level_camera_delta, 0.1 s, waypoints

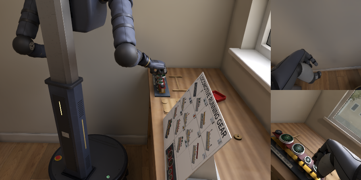R 154 566 1189, 29 94 17, 92 -32 22, 0, tips 21 44 80, 17 47 124, 6 44 74, -10 40 66, -22 39 60. L -516 668 1418, 0 100 0, 38 0 -92, 10, tips 15 -29 124, 15 -64 126, 6 -44 74, -10 -40 66, -22 -39 59. Base. Camera 1418, 0 49 87, 100 -1 0

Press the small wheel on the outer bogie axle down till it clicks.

R501500467498499503500t500500500i500502501m500500501r500500500l500500500 L499501500500501500500t500500500i500500499m500500498r500500500l500500500 B500500500
